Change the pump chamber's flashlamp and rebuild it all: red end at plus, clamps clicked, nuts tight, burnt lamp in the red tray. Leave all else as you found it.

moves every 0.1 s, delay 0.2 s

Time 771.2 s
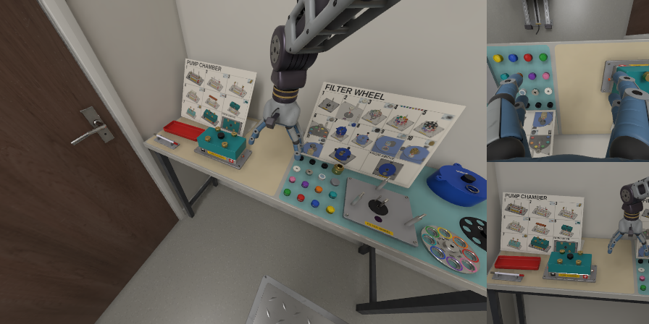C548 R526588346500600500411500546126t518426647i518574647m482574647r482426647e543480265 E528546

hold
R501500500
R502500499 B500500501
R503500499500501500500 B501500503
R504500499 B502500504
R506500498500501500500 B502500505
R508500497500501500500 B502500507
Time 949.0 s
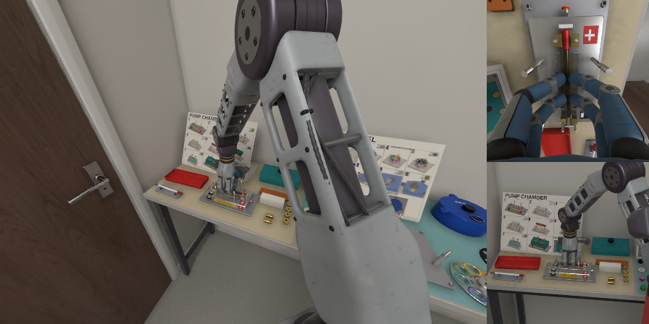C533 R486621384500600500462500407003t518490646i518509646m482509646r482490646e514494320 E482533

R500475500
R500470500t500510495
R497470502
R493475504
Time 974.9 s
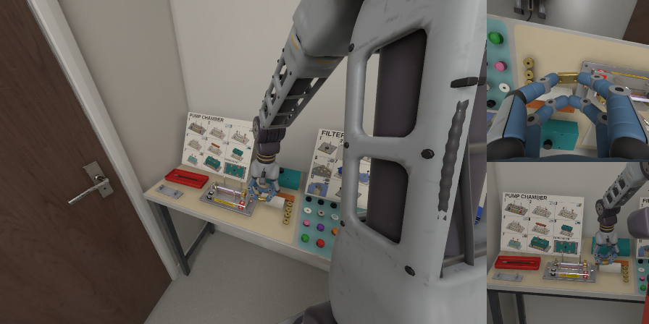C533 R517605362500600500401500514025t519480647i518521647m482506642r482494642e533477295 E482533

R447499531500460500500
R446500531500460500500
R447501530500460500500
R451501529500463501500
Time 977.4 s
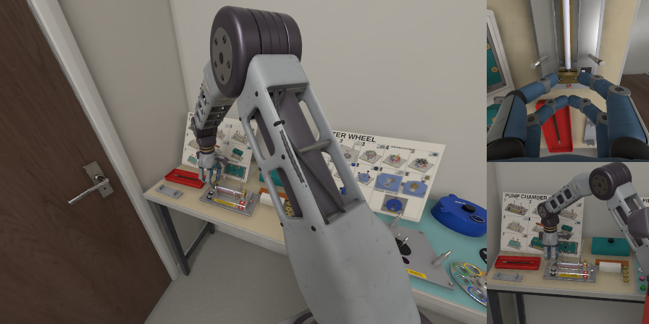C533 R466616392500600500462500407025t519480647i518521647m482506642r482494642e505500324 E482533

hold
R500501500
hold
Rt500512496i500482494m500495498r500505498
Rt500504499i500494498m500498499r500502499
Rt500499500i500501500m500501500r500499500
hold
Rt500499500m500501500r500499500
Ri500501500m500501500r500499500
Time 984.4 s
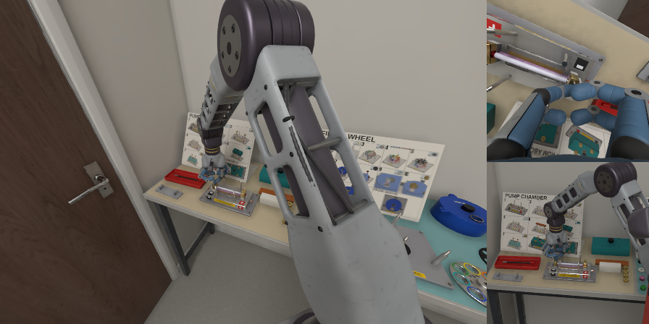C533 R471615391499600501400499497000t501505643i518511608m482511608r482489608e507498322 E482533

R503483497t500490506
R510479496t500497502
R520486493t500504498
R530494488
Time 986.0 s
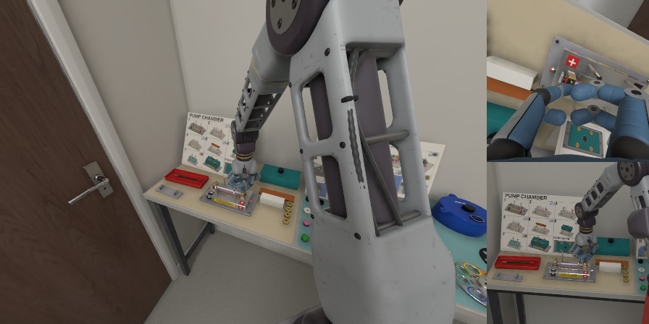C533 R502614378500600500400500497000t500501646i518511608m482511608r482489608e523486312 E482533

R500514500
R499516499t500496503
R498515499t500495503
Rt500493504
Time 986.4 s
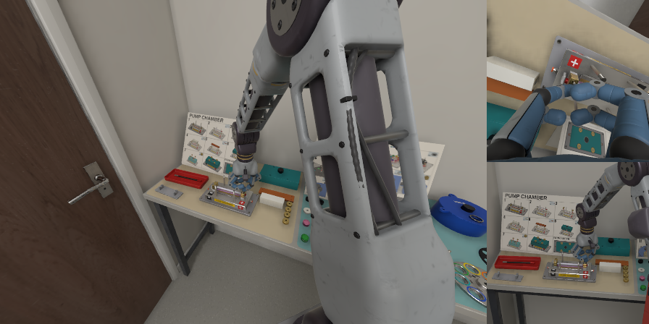C533 R503615378500600501400500497000t500504644i518511608m482511608r482489608e524487313 E482533

R497515499
Rt500492505
R497513499
R497503499t500491506
R498491499t500491506
R501478499t501491505
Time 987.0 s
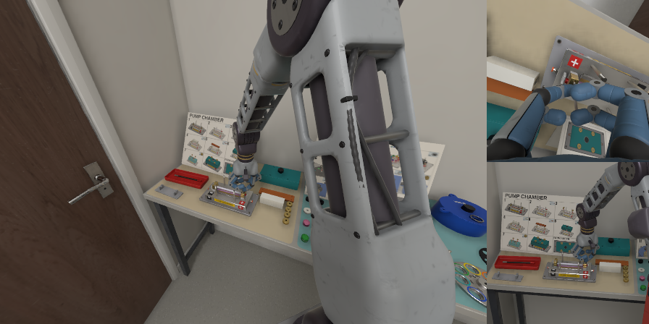C533 R503615378499600501400500497000t500504644i518511608m482511608r482489608e524487313 E482533

R504470500t500498501
R510477499t500503498
R515487499t500505497
R515495499t500504498
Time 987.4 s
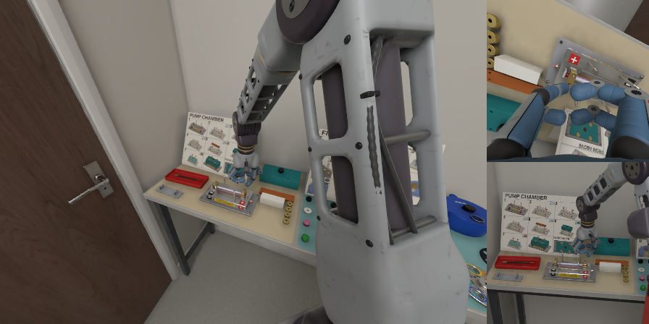C533 R504606377500600501400500497000t500495650i518511608m482511608r482489608e526484308 E482533

R512499499
R507500500
hold
hold
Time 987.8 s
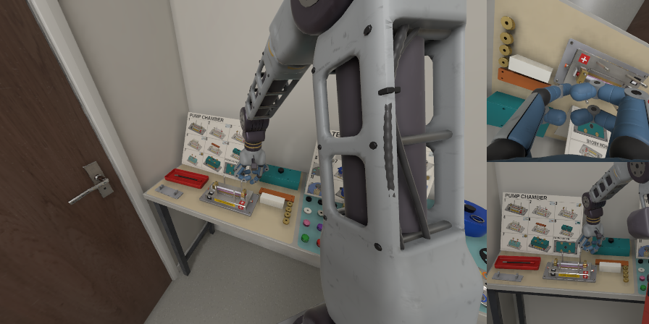C533 R510604377500600500400500497000t501500647i518511608m482511608r482489608e529482305 E482533

hold
Rt501496501i500501504m500501504r500499504
Rt505478506i500509521m500509521r500491521
Rt510454507i500533537m500533537r500467537
Rt515439500i500549533m500549533r500450533
Rt511451494i500552516m500551516r500448516
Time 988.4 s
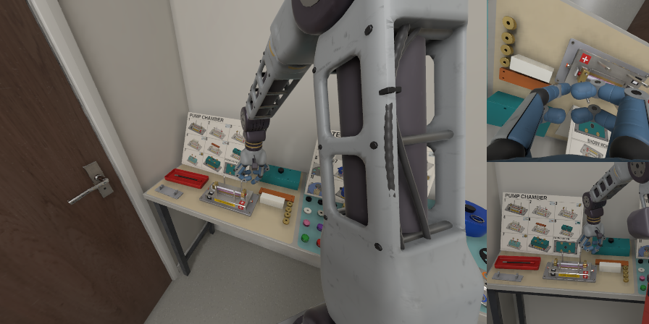C533 R510604377500600500400500497004t502493649i518513615m482513615r482487616e529482305 E482533

Rt506470492i500533502
Rt504488496m500516499r500485498
Ri500505499
Rt502499499
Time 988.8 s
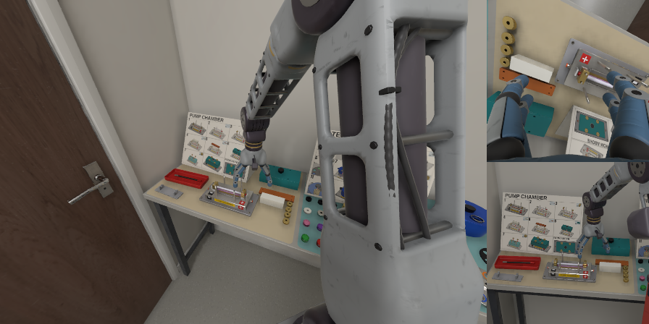C533 R510604377500600500400500497123t516430648i518569648m482568647r482430648e529482305 E482533

R501497500500498500500t500503500i500497500m500495500r500503500
R503490500500495500500t500507500i500492500m500492500r500507500
R507488500500490500500t500510500i500490500m500490500r500509500
R512493500500483500500t500510499i500490499m500490499r500510499
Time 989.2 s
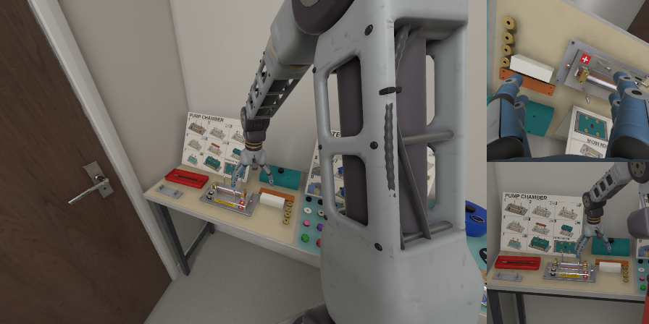C533 R510603377500600500400500495126t519427647i518573647m482573647r482427647e529482305 E482533

R516498500499477499500t500508499i500490499m500490499r500510499
R518499500500475499500t500506500i500489500m500490500r500510500
R517500500500474500500t500506500i500489500m500490500r500510500
R518500500500474500500t500506500i500489500m500489500r500511500
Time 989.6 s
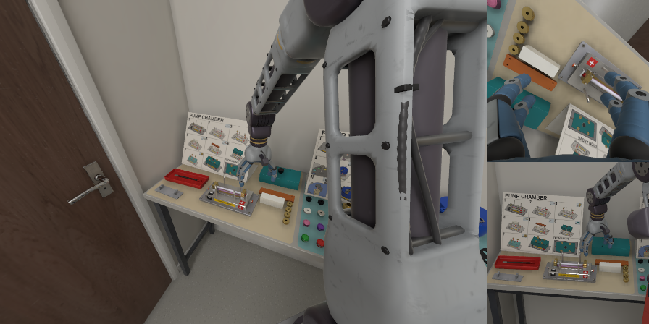C533 R515600377500600500404500472104t518440647i518560647m482559647r482440647e531480303 E482533

R517501500500475500500t500507500i500489500m500489500r500511500
R517500500500475500500t500508500i500489500m500489500r500511500
R516503500500476499500t500508500i500488500m500489500r500512500
R515506500500479499500t500508500i500488500m500488500r500512500
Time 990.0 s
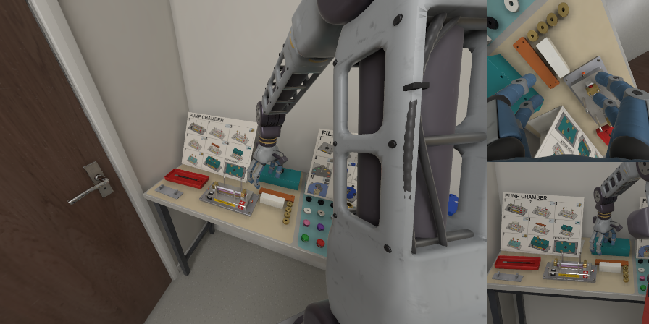C533 R522600377500600500422500438083t518447647i518546646m482547647r482453647e534480302 E482533

R512509500500482500500t500508500i500489500m500489500r500512500
R510512500500485500500t500508500i500495500m500495500r500505500
R508515500500487500500t500509500i500496500m500496500r500505500
R507518500500490500500t500510500
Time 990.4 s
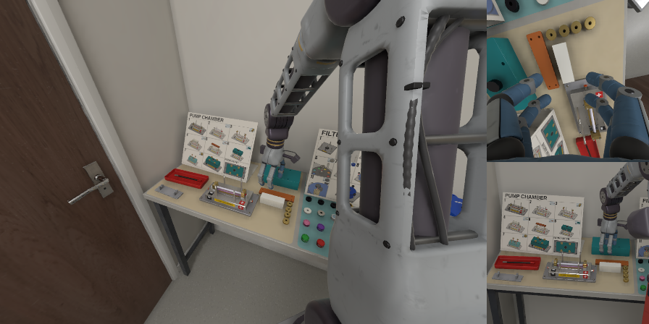C533 R529602377500600500446500416059t518458647i518533647m482533647r482467647e536480303 E482533

R505519500500493500500t500502500i500495499m500494499r500506499
R503520499500495500500t500506498i500488497m500488497r500512497
R502518500t500502500i500501500m500500499r500499500
R501513500t500504500i500498500m500498500r500501500
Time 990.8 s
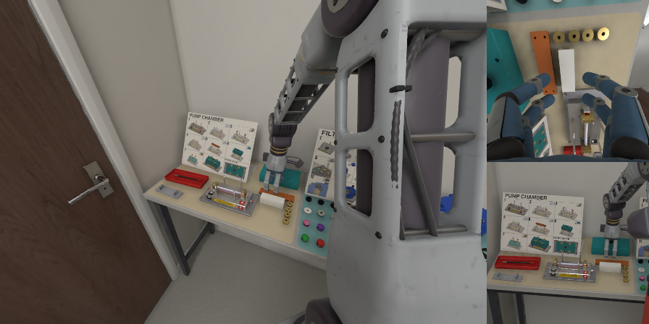C533 R532610377500600500460500408045t518468647i518529646m482529647r482472647e537482308 E482533

R500508500t500501501i500506502m500506502r500494502
Rm500504501r500496501
hold
R500500500
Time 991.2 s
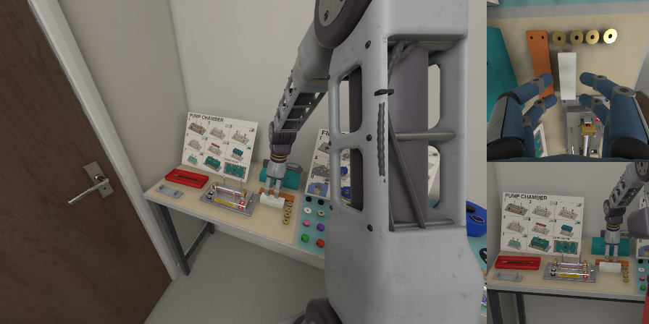C533 R532616377500600500462500408039t518471646i518525646m482526646r482474646e537484311 E482533

hold
R500506500
R500516500500499500500
R500523500
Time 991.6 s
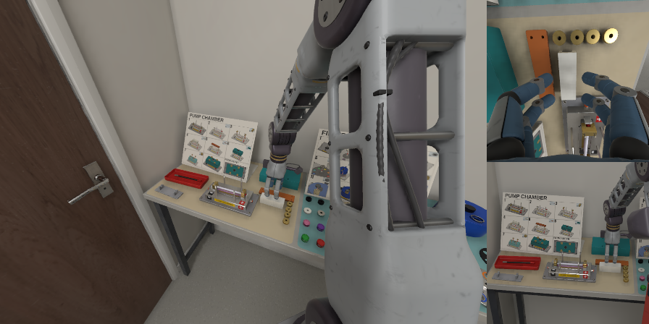C533 R532616377500600500462500408042t518471647i518529647m482529646r482471647e537484312 E482533

R500524500
R500520500t500504500i500496500m500497500r500504500
R500515500t500505500i500494500m500493500r500506500
R500509500t500505500m500494500
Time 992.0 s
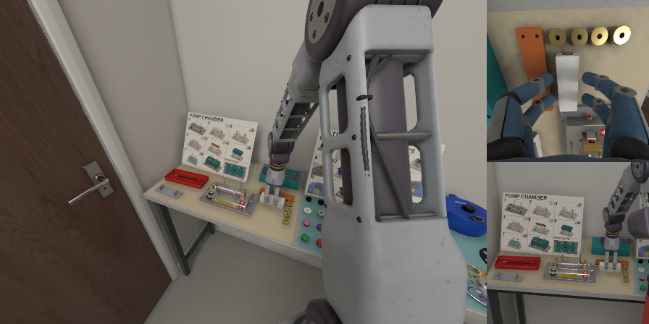C533 R532625377500600500462500407041t518471647i518528647m482529646r482471647e537488317 E482533

Rt500505500i500494500m500495500r500506500
Rt500505500i500495500m500495500r500505500
Rt500503499i500494498m500495499r500505498
Rt500508497i500487495m500488496r500512495
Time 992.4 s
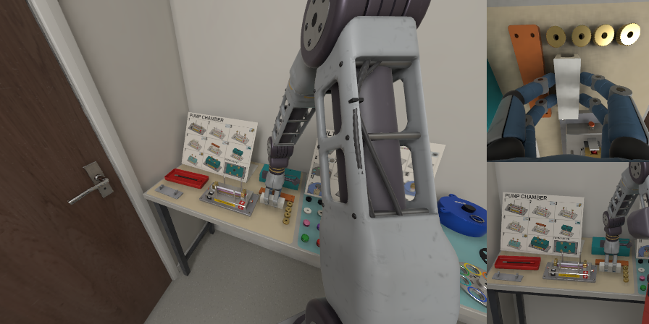C533 R532629377500600500462500407030t518478647i518523647m482523647r482477647e536490320 E482533

Rt500513495i500479492m500481493r500519493
Rt500513495i500480492m500481493r500520493
R500495500r500519493
R500487500
R499475500
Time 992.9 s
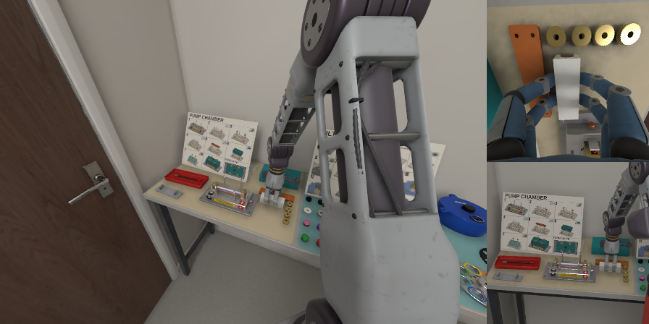C533 R532629377500600500462500407027t518479646i518521646m482521646r482479646e536490320 E482533

R499464500
R496458501
R489456501
R478461503
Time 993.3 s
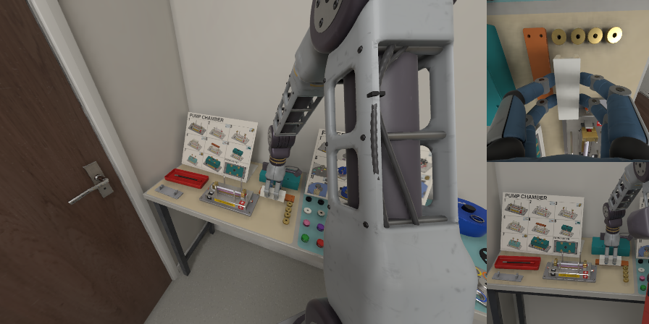C533 R532619377500600500462500407027t518479646i518521646m482521646r482479646e537485313 E482533

R467471505
R456483507
R446491508
R442497509
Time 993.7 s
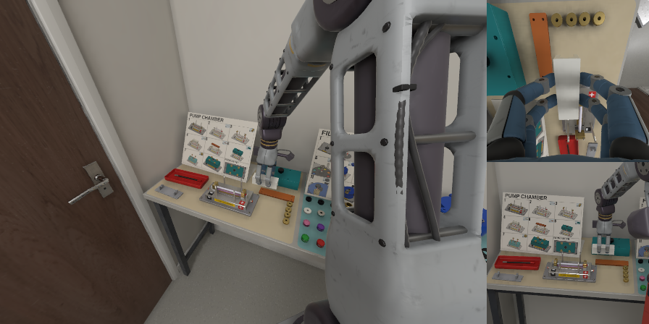C533 R521602379500600500462500407027t518479646i518521646m482521646r482479646e534481304 E482533

R443500509500500500500
R450501508
R460502506
R474507504
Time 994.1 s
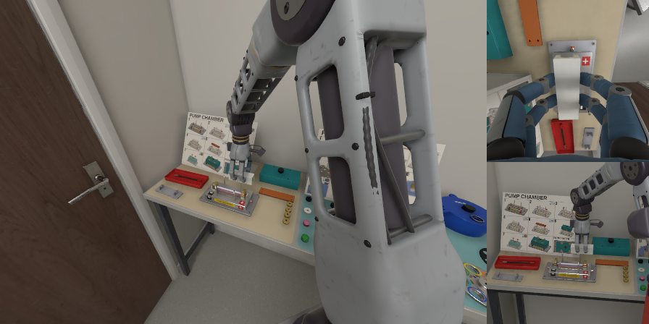C533 R496600382501600500463500407027t518479646i518521646m482521646r482479646e524484308 E482533

R485517503
R493523502
R498524500
R501521499
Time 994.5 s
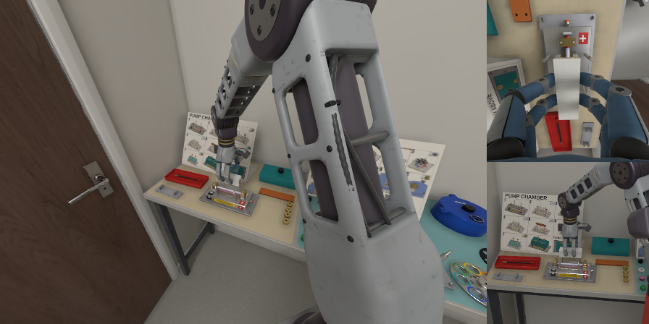C533 R486604384500600500463500407027t518479646i518521646m482521646r482479646e517488312 E482533

R501516500
R500509500
R500503500
hold
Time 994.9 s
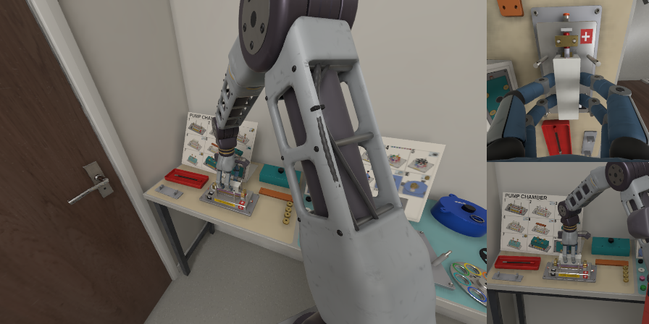C533 R486613384500600500463500407027t518479646i518521646m482521646r482479646e516491316 E482533

hold
R500504500
R500508500
R500508500
R501505500
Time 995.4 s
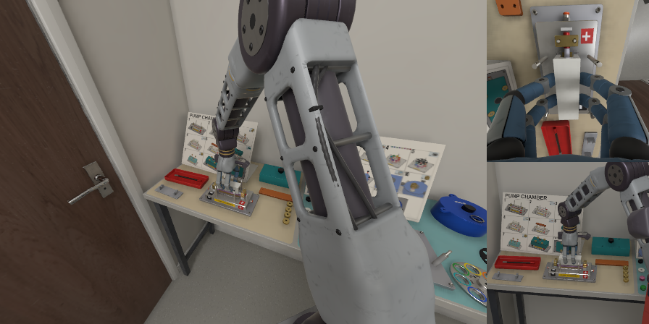C533 R486615384500600500462500407027t518479646i518521646m482521646r482479646e515491317 E482533

R501505500
R500506500
R499507500
R500506500
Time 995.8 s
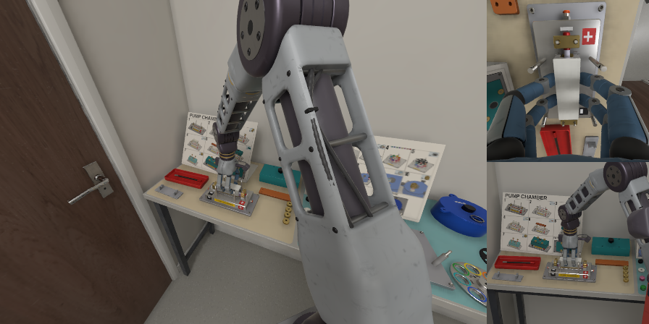C533 R486618384500600500462500407027t518479646i518521646m482521646r482479646e515493319 E482533

R500503500
hold
hold
Rt500506498i500490497m500490497r500510497
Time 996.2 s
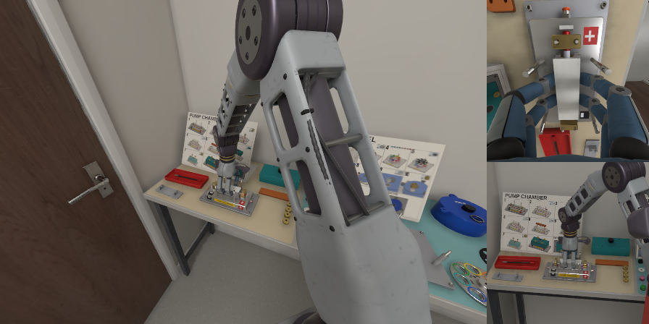C533 R486620384500600500462500407028t518478646i518522646m482522646r482478646e514494320 E482533

R500501500t500501500i500499500m500499500r500501500
Rt500499500i500501500m500501500r500499500
hold
Rt500499500i500501500m500501500r500499500
Rm500501500
Rt500495500i500505500m500505500r500495500
R500500500t500494500i500506500m500505500r500495500
Rt500496500
Ri500502500
R500494500t500498500i500503500m500503500r500497500
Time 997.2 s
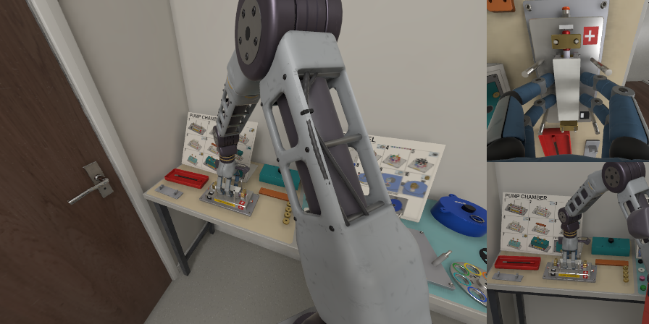C533 R486621384500600500462500407036t518474646i518525647m482526646r482474647e514494320 E482533

R500483500t500497500m500503500r500497500
R500472500t500498500
R500465500
R504467500
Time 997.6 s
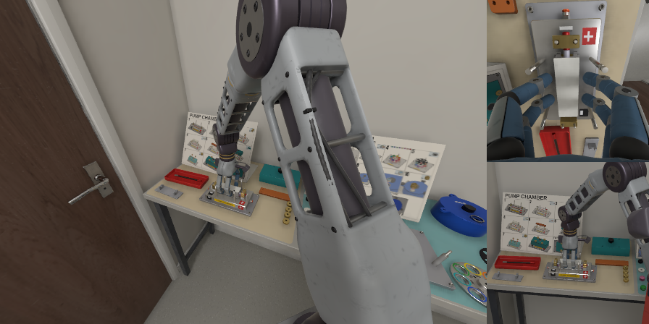C533 R486619384500600500462500407044t518470646i518530647m482529646r482470647e515492318 E482533

R510476501
R520487502
R531494503
R543499504
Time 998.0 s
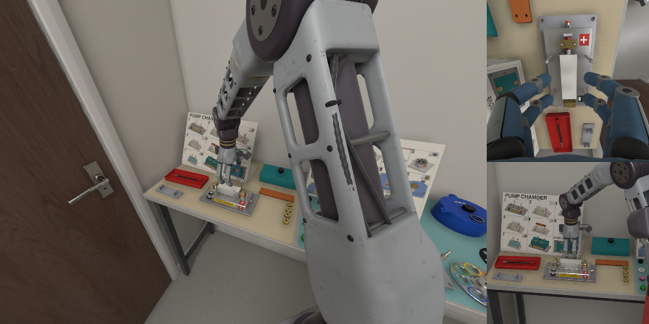C533 R488604384500600500462500407047t518469646i518531647m482531646r482469647e518487312 E482533

R553501505
R559500505
R562500505
R558504505
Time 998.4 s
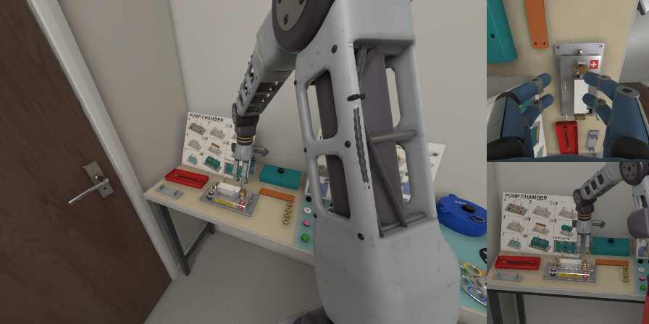C533 R502603385500600500463500407047t518469646i518531647m482531646r482469647e527485311 E482533

R551511504
R539518503
R527523503
R516525502
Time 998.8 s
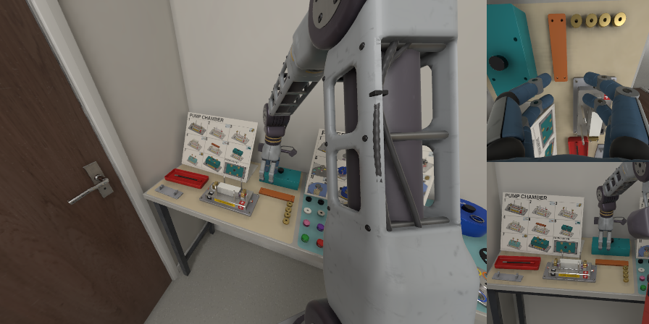C533 R530605388499600500463500407047t518469646i518531647m482531646r482469647e537485312 E482533

R508523501
R503519500
R501515500
R500509500
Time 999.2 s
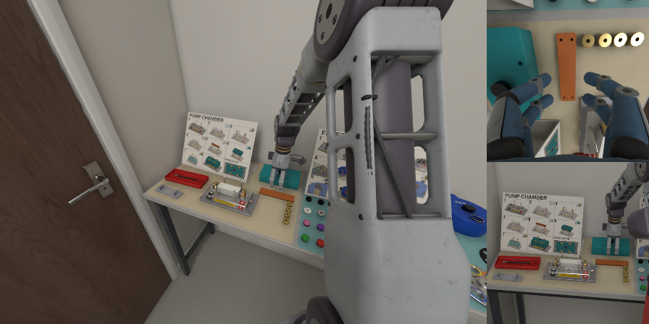C533 R539615389500600500463500407047t518469646i518531647m482531646r482469647e540489318 E482533

R500503500
hold
R500500500
hold
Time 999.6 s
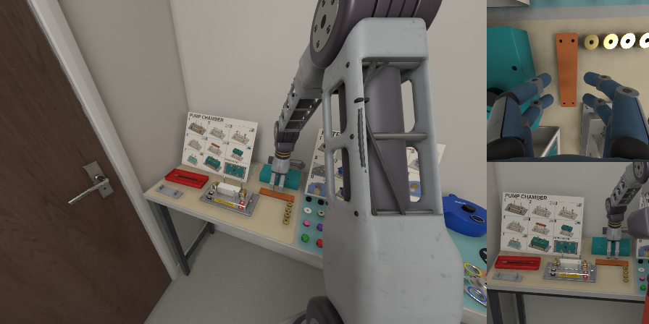C533 R539619389500600500463500407047t518469646i518531647m482531646r482469647e540490321 E482533

R500506500
R500515500
R500522500
R500523501500499500500
R500520500t500503500i500496500m500497500r500503500
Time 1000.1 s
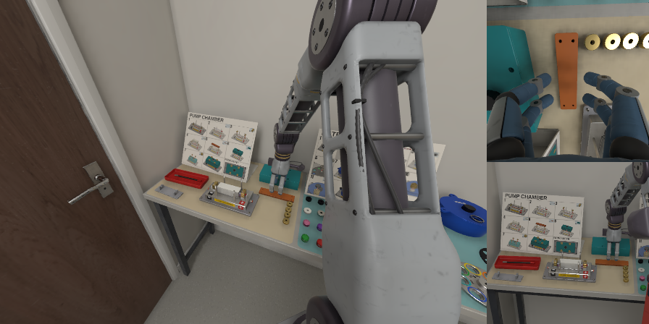C533 R539622389500600500462500407047t518469646i518531647m482531646r482469647e540491323 E482533

R500515500t500505500i500495500m500495500r500505500
R500509500t500505500i500495500
Rt500505500i500495500m500495500r500505500
Rt500505500i500495500m500496500r500505500
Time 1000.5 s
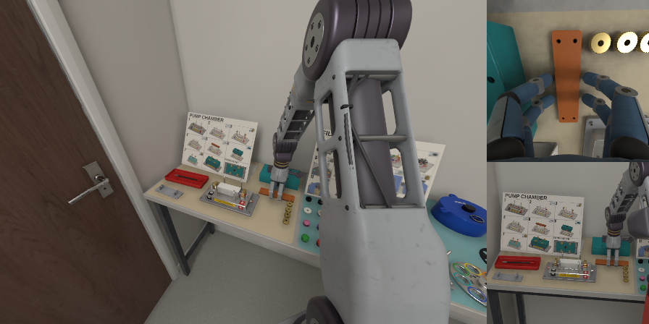C533 R539631389500600500463500407041t518471646i518528647m482529646r482471647e540495328 E482533

Rt500501500i500499500m500499500r500501500
Rt500504499i500492498m500493498r500507498
Rt500508497i500485496m500486496r500513496
Rt500511496i500482494m500483494r500516494
R500496500i500483495m500484495r500516495
R500488500
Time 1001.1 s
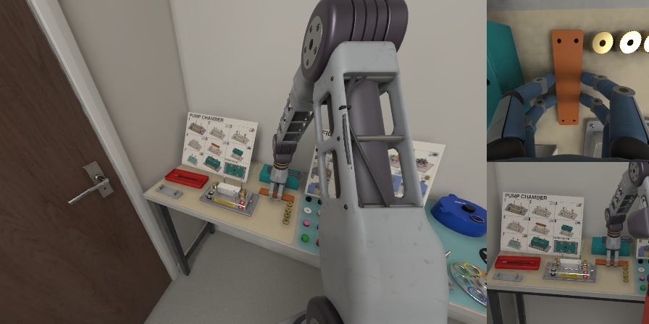C533 R539632389500600500463500407034t518476646i518526646m482525646r482475646e540496328 E482533

R500477500
R500467500
R496460500
R491457499
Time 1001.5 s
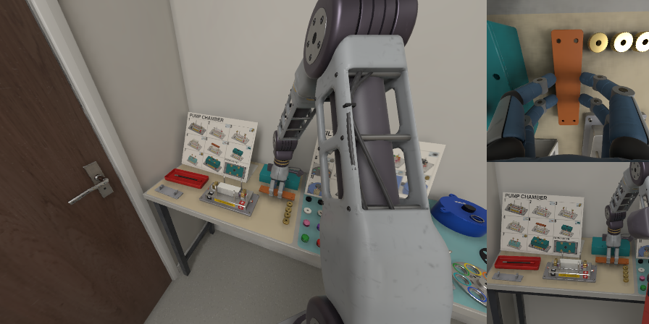C533 R539627389500600500463500407033t518476646i518525646m482524646r482476646e540493325 E482533

R482461498
R471469497
R459480497
R450490496
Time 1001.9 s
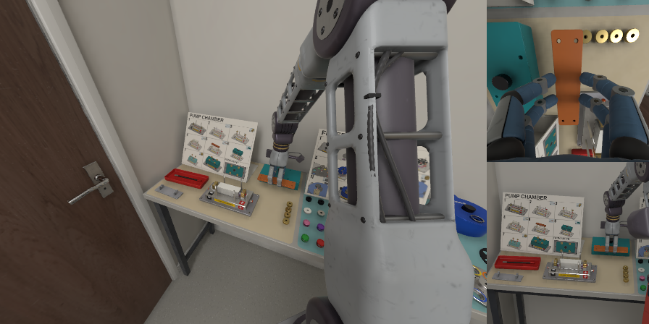C533 R535609388500600500463500407033t518476646i518525646m482524646r482476646e538486315 E482533

R443497495
R440499495
R443500495
R449500496
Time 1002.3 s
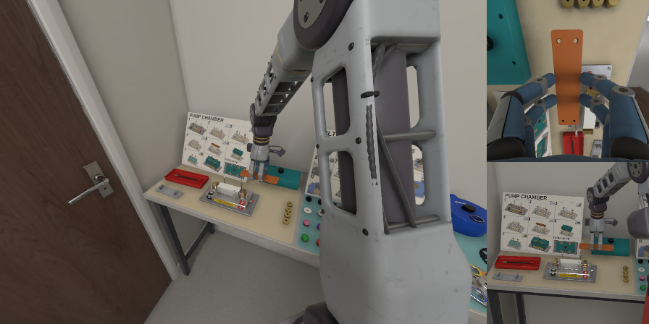C533 R514603386500600500463500407033t518476646i518525646m482524646r482476646e530485311 E482533

R458501496500501501500
R467504497
R479509498
R490515500
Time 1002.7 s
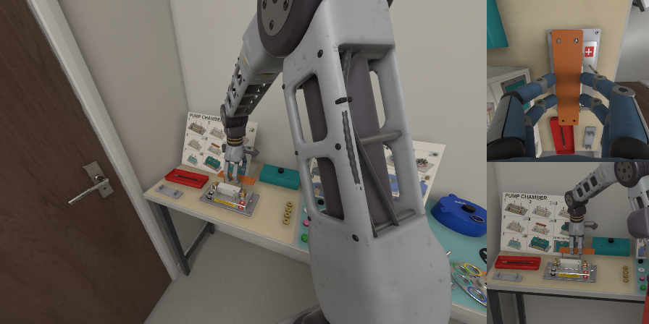C533 R492604384500600500463500407033t518476646i518525646m482524646r482476646e520487312 E482533

R496516500
R499514500
R500508500
hold
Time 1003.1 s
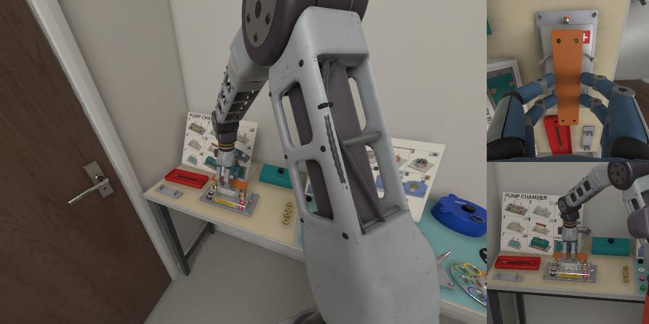C533 R486609384500600500463500407033t518476646i518525646m482524646r482476646e516490315 E482533

hold
hold
R500503500500499500500
R500505500
R500506500500499500500
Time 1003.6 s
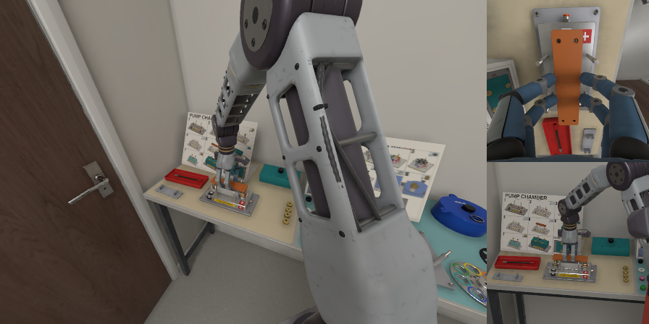C533 R486611384500600500463500407033t518476646i518525646m482524646r482476646e516490316 E482533

R500506500
R500506500
R501504500
R500502500
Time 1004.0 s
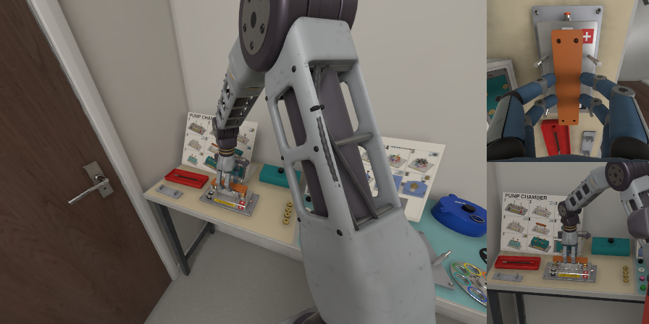C533 R486614384500600500464500407033t518476646i518525646m482524646r482476646e515491317 E482533

R500501500
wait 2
Rt500505499i500492498m500492498r500508498
Rt500501500i500499500m500499500r500501500
Rt500499500i500501500m500501500r500499500
hold
Rt500499500i500501500m500501500r500499500
Rt500499500i500501500m500501500r500499500
Rt500495500i500504500m500504500r500496500
Rt500496500
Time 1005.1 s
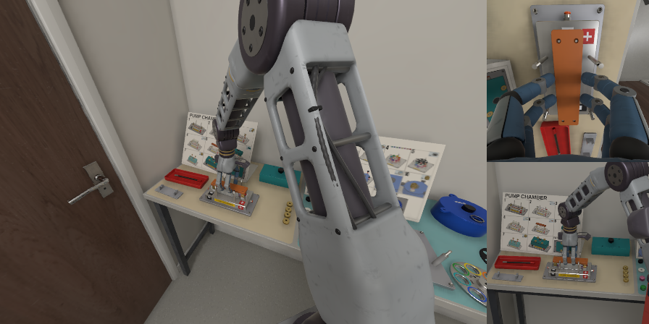C533 R486615384500600500464500407037t518474646i518527646m482527646r482473646e515492317 E482533

Rt500497500
Rm500502500r500498500
R500494500t500497500i500503500m500503500r500497500
R500484500t500493500i500506500m500507500r500493500
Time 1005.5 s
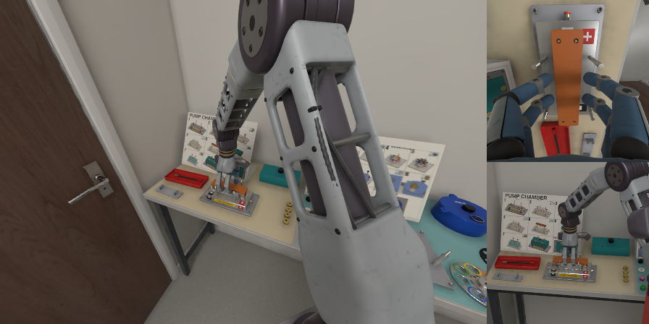C533 R486615384500600500464500407045t518470646i518530646m482530646r482470646e515492317 E482533

R501477500t500490500i500509500m500509500r500490500
R503475500t500489500i500511500m500511500r500489500
R508478499t500489500i500512500m500512500r500488500
R517486499t500489500i500512500m500512500r500488500
